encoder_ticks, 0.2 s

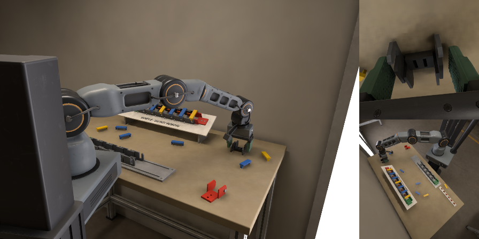R joints 52 78 33 6 60 -32, 488 -517 29, 17 -7 -98, 38 93 0, 75. Torso joints 566. Base. Camera -558 -397 489, 94 13 -33, 15 -99 3
2638,2934,2426,2118,2728,1679,75,566,0,0,2048

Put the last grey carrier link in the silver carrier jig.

2638,2932,2430,2118,2723,1678,35,566,0,0,2048
